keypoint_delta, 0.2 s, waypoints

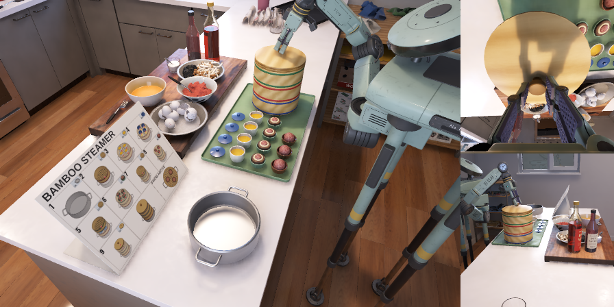R 210 527 1198, -31 94 16, -44 0 -90, 31. Base. Camera 809, 0 68 73, 100 0 0

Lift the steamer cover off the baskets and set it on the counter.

R501489500496500491504500509
